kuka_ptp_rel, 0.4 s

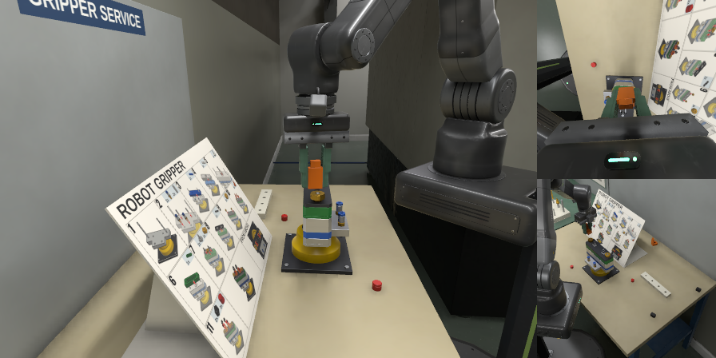R joints -89 35 97 1 47 125, 131 440 1000, -1 1 -100, 59 81 0, 25. Torso joints 543. Base. Camera -294 848 1201, 77 -55 -32, -59 -81 -3

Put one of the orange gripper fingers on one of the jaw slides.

PTP_REL {A1 9.72, A2 -5.99, A3 7.15, A4 0.14, A5 -1.09, A6 -5.35}
GRIP(0.0)
